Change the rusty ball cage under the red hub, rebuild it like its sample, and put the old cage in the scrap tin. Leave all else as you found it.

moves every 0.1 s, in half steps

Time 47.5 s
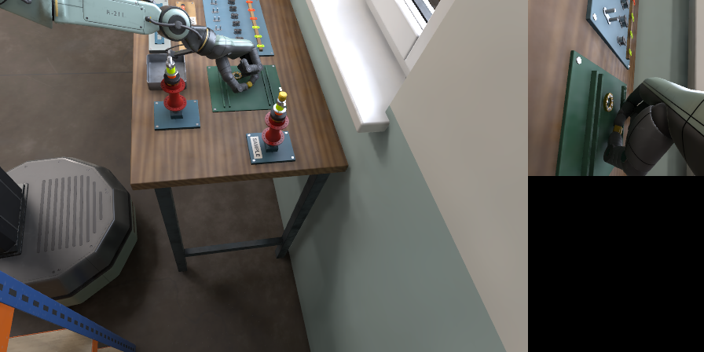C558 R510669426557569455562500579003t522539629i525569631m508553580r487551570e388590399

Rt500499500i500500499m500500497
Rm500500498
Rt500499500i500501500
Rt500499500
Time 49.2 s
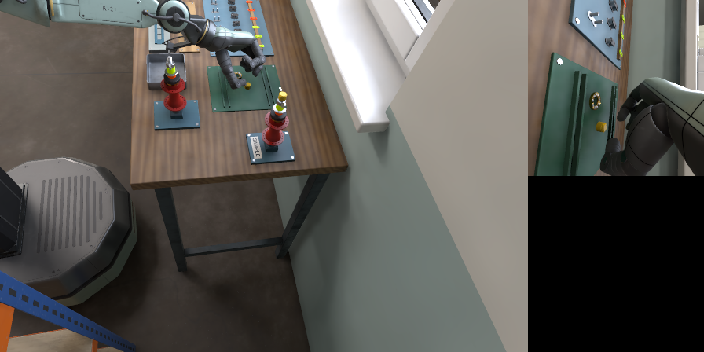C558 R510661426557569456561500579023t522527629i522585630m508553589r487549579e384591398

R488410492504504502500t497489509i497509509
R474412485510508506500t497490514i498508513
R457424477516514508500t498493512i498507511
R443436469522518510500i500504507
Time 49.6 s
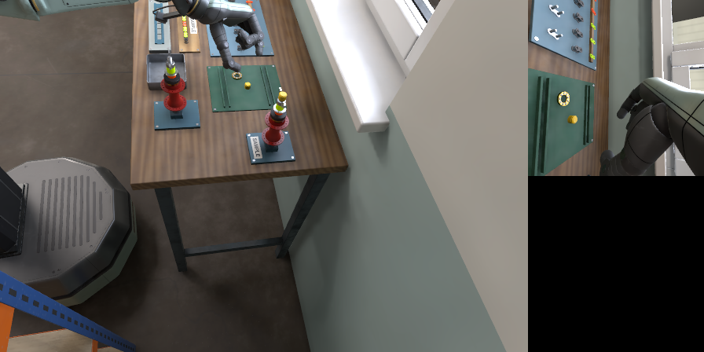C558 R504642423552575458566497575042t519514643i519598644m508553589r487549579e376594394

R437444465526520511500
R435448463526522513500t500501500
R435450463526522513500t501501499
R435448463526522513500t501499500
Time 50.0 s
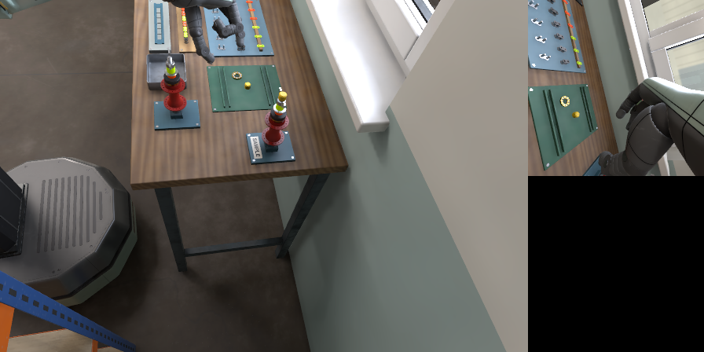C558 R489631416539586468577489563043t519514645i520599647m508553589r487549579e364596390

R435448463526522513500t499498500
R435450463526522513500t500498500
R435450461526522513500t500499500
R433450461526522513500
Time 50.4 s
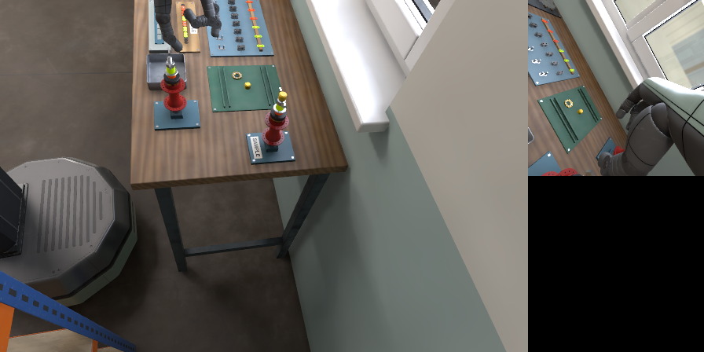C558 R474620409527595482586485548045t519512645i520599647m508553589r487549579e355596387

R435450461526520513500
R435454461526520513500
R439480465524520513500
R447512469522518512500
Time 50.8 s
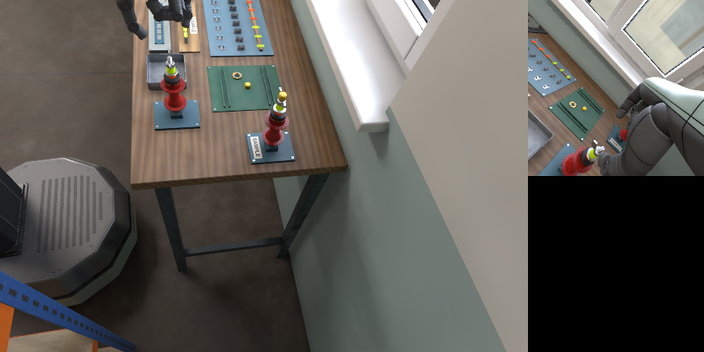C558 R460611402516599498593485532045t519512645i520599647m508553589r487549579e346596387

R468548481514512508500
R488574492
R498570498
R500548500
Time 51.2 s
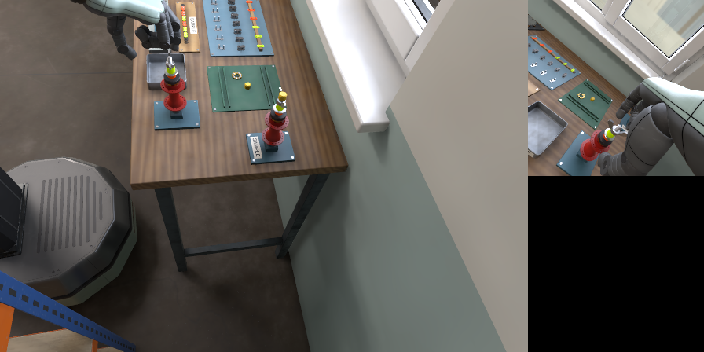C558 R455624399513599503595487527045t519512645i520599647m508553589r487549579e338595388

R500524500
R500508500
hold
hold
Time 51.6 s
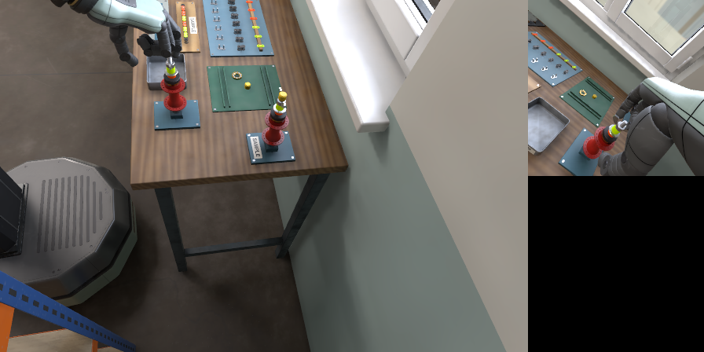C558 R455627399513599503595487527045t519512645i520599647m508553589r487549579e337595388

R502500500
R508500502 B497500500
R514500504 B493500500
R518500504 B490500500
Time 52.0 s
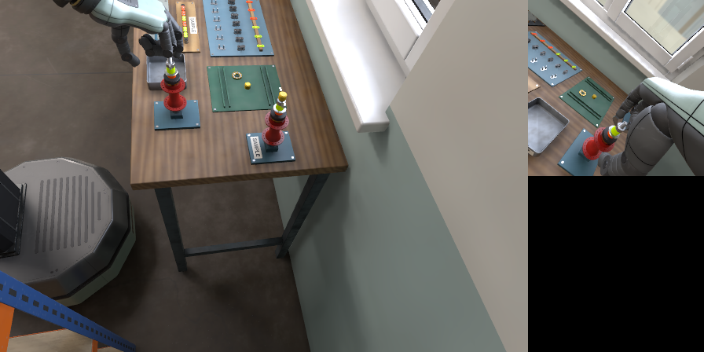C558 R456627399513599503595487527045t519512645i520599647m508553589r487549579e337595387

R518498504 B489500500
R520498506 B488500500
R522500506 B489500500
R516502504 B492500500
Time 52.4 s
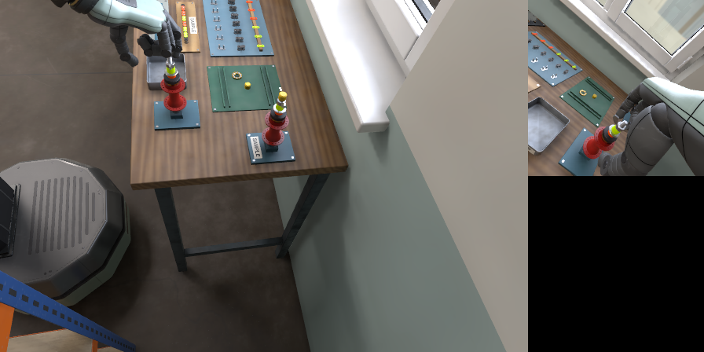C558 R455627399513599503595487527045t519512645i520599647m508553589r487549579e337596386

R508500502 B496500500
hold
R502500500
hold
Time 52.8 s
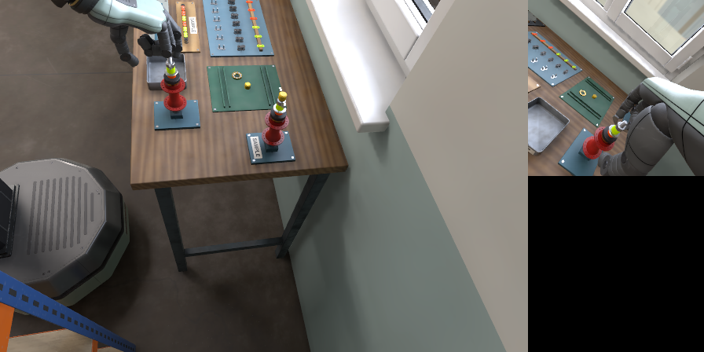C558 R456627399513599503595487527045t519512645i520599647m508553589r487549579e337596385

hold
hold
R500498500
Re504510500
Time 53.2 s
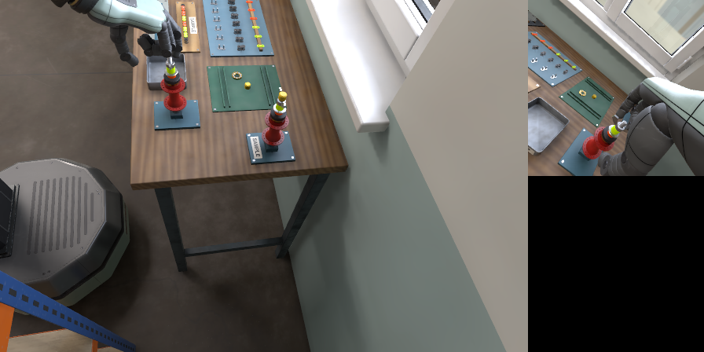C558 R456627399513599503595487527045t519512645i520599647m508553589r487549579e337596385

Re506520500
Re508530500
Re512534500
Re514536500
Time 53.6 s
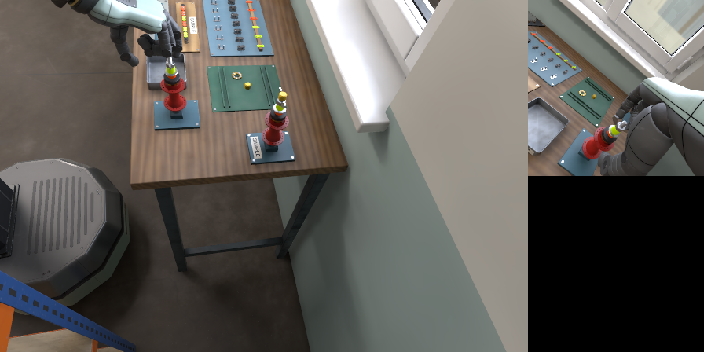C558 R456627399513599503595486527045t519512645i520599647m508553589r487549579e339602385

Re514534500
Re512530500
R500500500e510522500
R500502500e506514500
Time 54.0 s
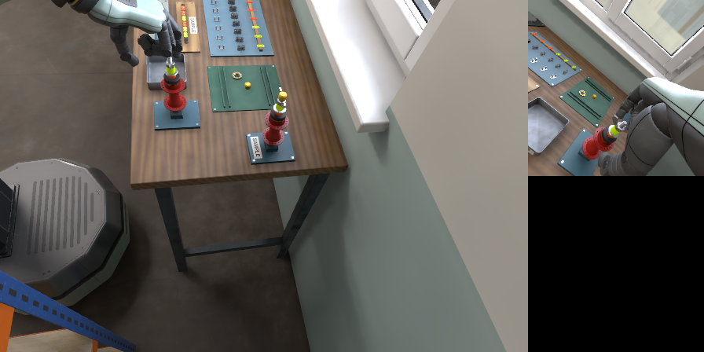C558 R456627399513599503595486527045t519512645i520599647m508553589r487549579e341608385

hold
R500500500
hold
hold
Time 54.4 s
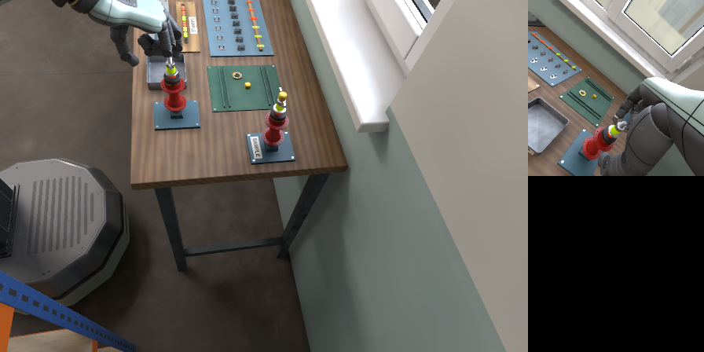C558 R456627399513599503595487527045t519512645i520599647m508553589r487549579e342609385

R492502504
R484504508502502500500
R480504506
R480502504
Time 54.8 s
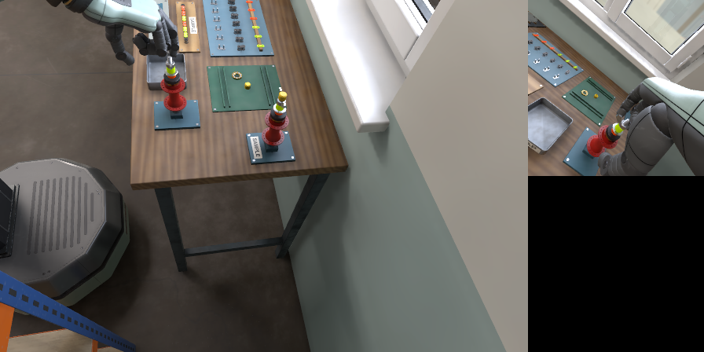C558 R453627400513599504596486526046t519512645i519603647m508553589r487549579e339608385

R480500500i500497499
R478500496i500496499
R476500491i500495499
R476498483
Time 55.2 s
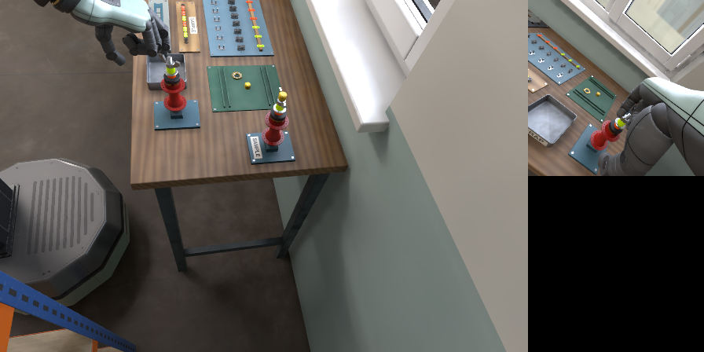C558 R448627399513599504596486526045t519512645i519601646m508553589r487549579e334608386

R485500462i500496500
R499500446i500496500
R527500453
R551500473
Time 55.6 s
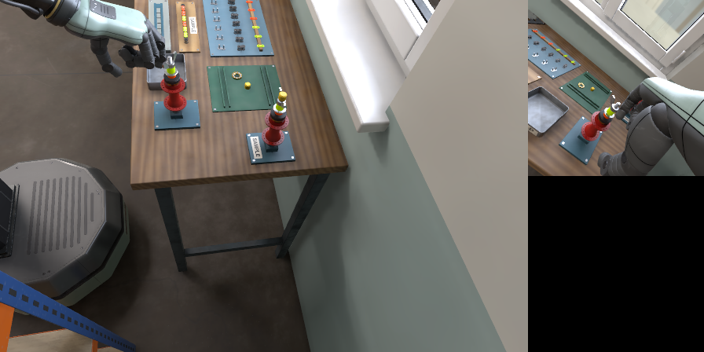C558 R450627390513599504596486526043t519512645i520595646m508553589r487549579e335608387

R556500507i500501501
R545500535i499504501
R513500554i499506501
R483500556i499507501
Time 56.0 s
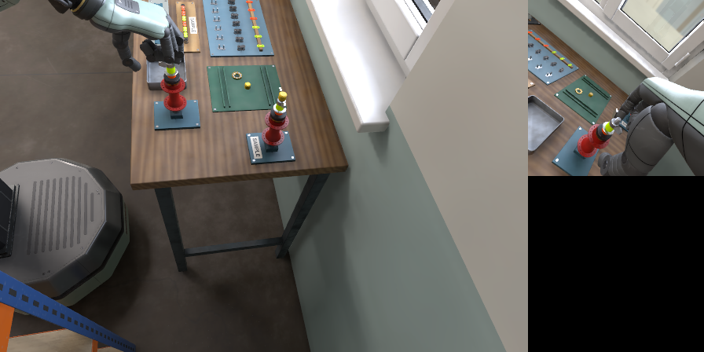C558 R457627397513599504596487525044t519512645i518598647m508553589r487549579e343609386

R457500537i501506500
R442500507500498500500
R449500475
R471500451i501496500
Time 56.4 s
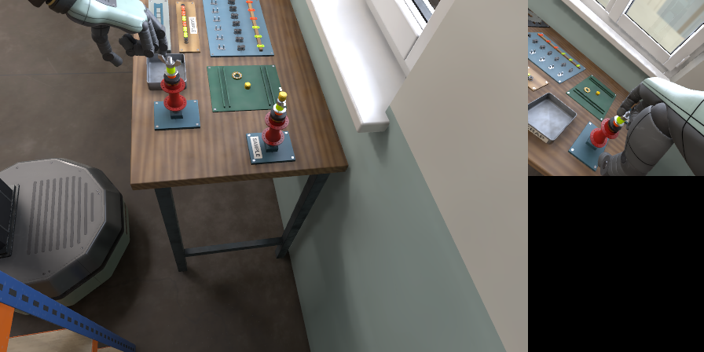C558 R447627397513599504595486526047t519512645i520604647m508553589r487549579e333608386

R507500444
R537500455i500496500
R554500485i499497500
R556500515
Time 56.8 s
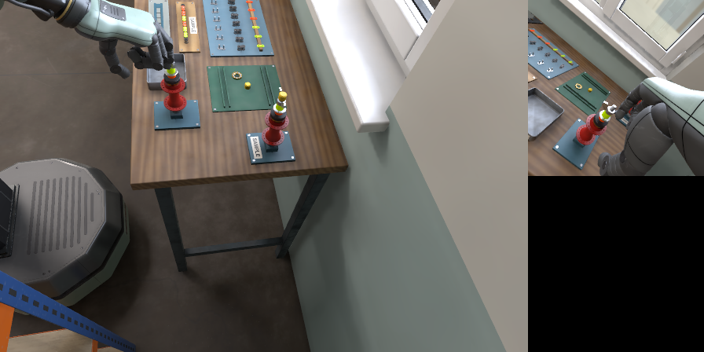C558 R454627391513599504595486527043t519512645i521596647m508553589r487549579e340609387

R535500541i498502500
R507500556i498505500
R475500551i499506500
R451500531i500505500
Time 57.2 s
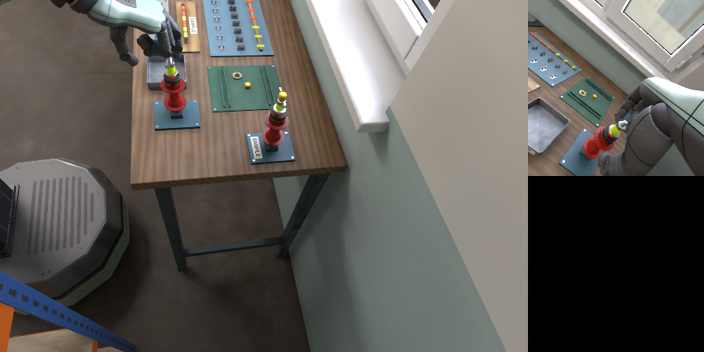C558 R454627400513599503596487526046t519512645i518602647m508553589r487549579e341609385

R442500497
R451500467i501498500
R483500446i501496500
R517500444i501495499
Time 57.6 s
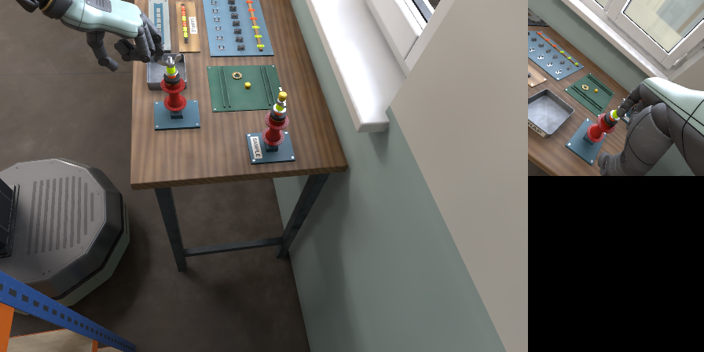C558 R447627393513599504595486526046t519512645i520601647m508553589r487549579e332608387

R545500465
R558500493i500498500
R549500523i499501500
R529500547i499503501
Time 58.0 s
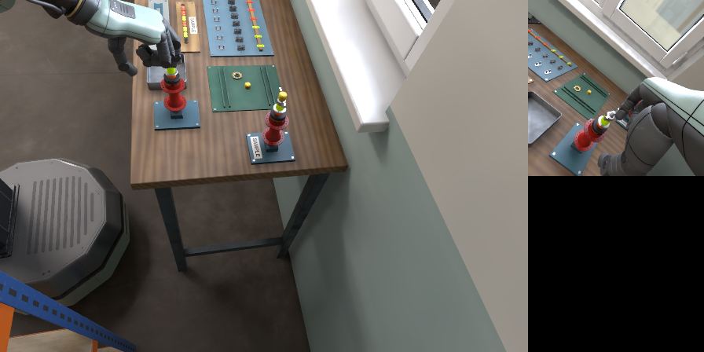C558 R457627393513599504596487526042t519512645i520595646m508553589r487549579e343609386

R495500556i499505501
R467500549i500506501
R446500521
R442500487
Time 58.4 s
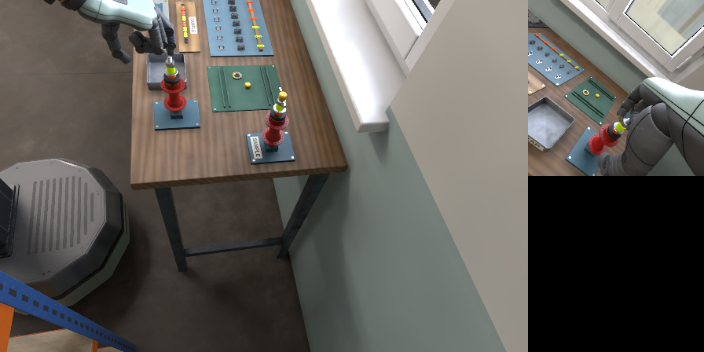C558 R450627400513599503596486526047t519512645i519604647m508553589r487549579e337608385

R461500459i501497500
R491500444i500496500
R525500451i500496500
R551502469i499497500
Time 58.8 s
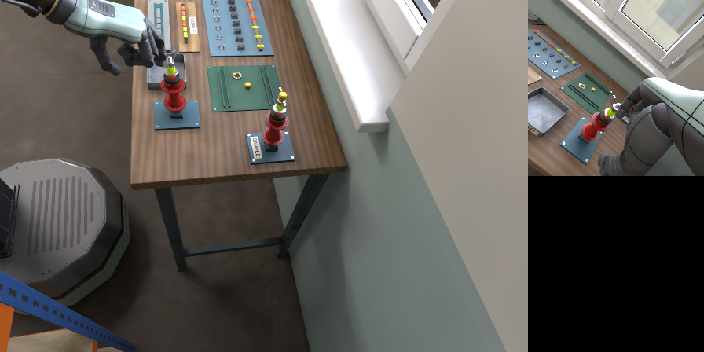C558 R450627390513599504595486527044t519512645i520598647m508553589r487549579e335608387

R556500501
R547500531
R517500554i499503500
R487500558i500504500
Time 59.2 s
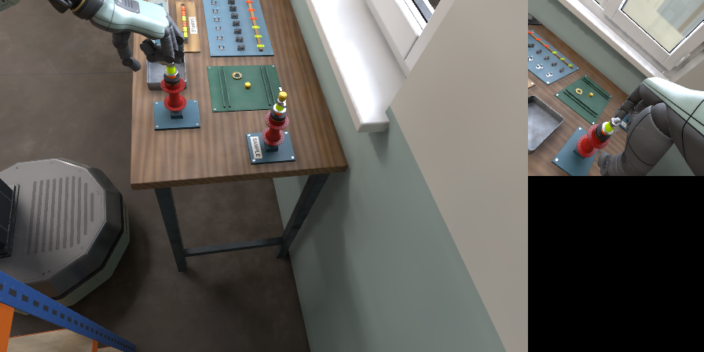C558 R457627397513599504596487526044t519512645i518598647m508553589r487549579e344609386

R459500539i501504499
R442500511
R447500477
R469498451i500499501
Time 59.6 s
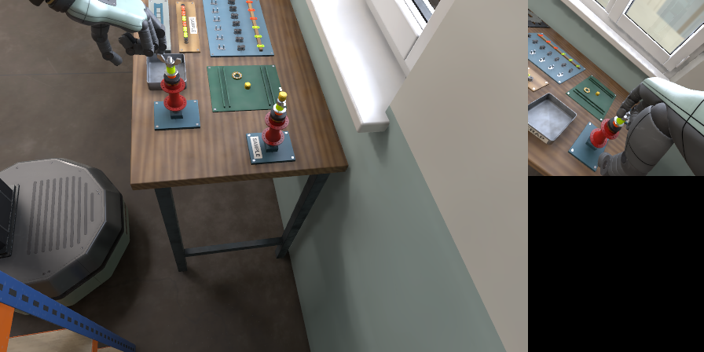C558 R446627397513599504596486526045t519512645i520600646m508553589r487549579e333608386

R505500446
R535502455
R554500483
R554500511
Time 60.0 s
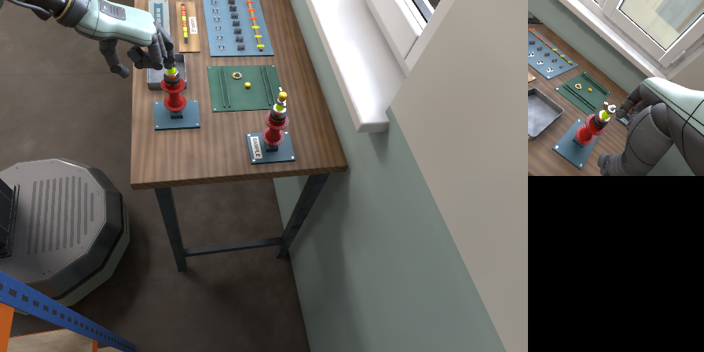C558 R454627390513599504596486526045t519512645i520600647m508553589r487549579e340609387

R533500537
R507498552
R489498544
R481498524
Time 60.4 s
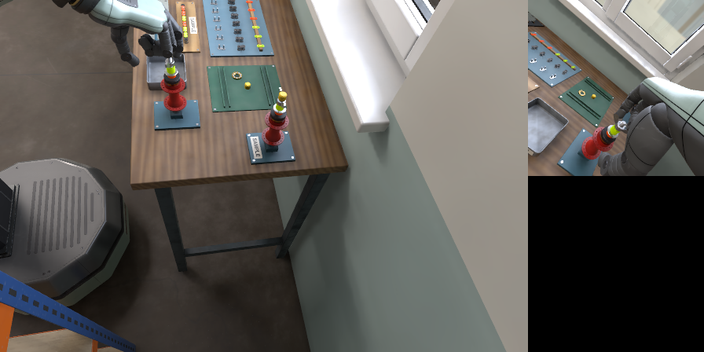C558 R455626399513599503596487526045t519512645i519600647m508553589r487549579e343609385

R486500508
hold
hold
hold
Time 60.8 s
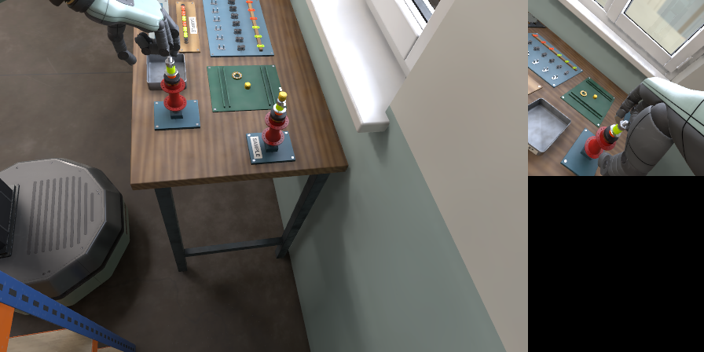C558 R454627400513599504596486526045t519512645i519600647m508553589r487549579e340609385

R508502500496498502500t500502498i500498497
R516504498492496504500t501506491i501495491
R520506498490496504500t503509484i502493486
R520508496490496504500t502510486i502492487
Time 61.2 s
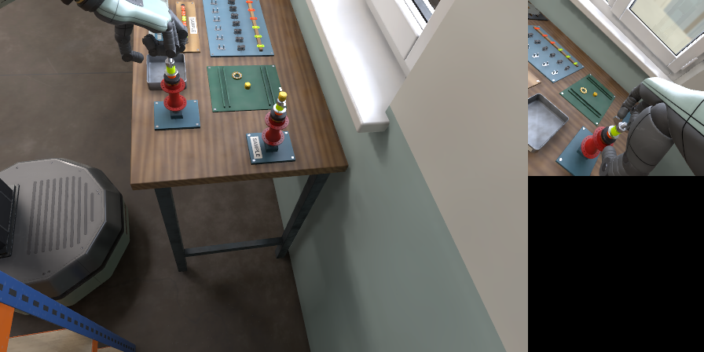C558 R457628399510599498595491529032t521521633i521592635m508553589r487549579e345609385

R516508496492496506500t502510492i502491493
R514506494492496504500t500510498i501490498
R512506490490496504500t500501499i500498499
R512504490490496504500t501509497i502491496m500500497r500500498
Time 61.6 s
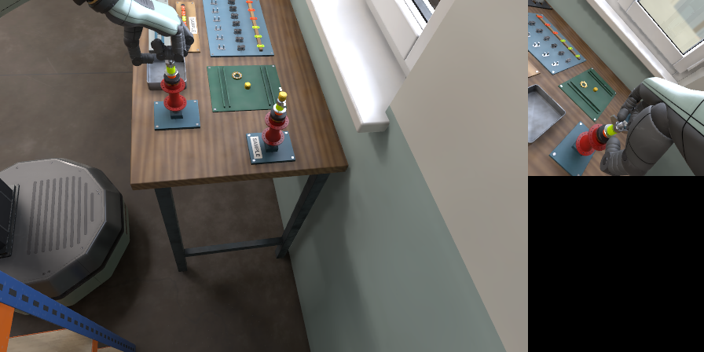C558 R460629397507599492594496533020t522529628i523583630m508553589r487549579e351609385

R510504496490496504500t500494500i500498500m499500500r500500501
R508502500492498504500t500497501r500500501
R506502500496498504500t500499501i499503502m500500502
R506504500
